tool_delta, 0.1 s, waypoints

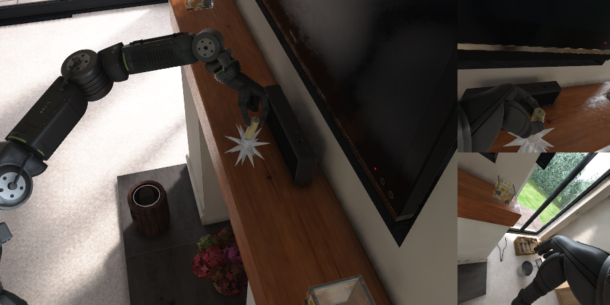R -268 650 221, 0 100 0, 86 0 -51, 81, tips 13 -10 103, 18 89 104, 3 90 105, -11 90 102, -24 88 86. L 61 699 731, 6 70 -71, -93 -21 -29, 14, tips 12 -25 105, 20 -52 105, 6 -52 105, -9 -36 47, -18 -35 43. Camera 1873, 0 74 67, 100 0 0

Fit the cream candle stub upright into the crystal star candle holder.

R500500499500500500500 L498500501500502498486t501489497i499505498m500507497r500500500l500500500
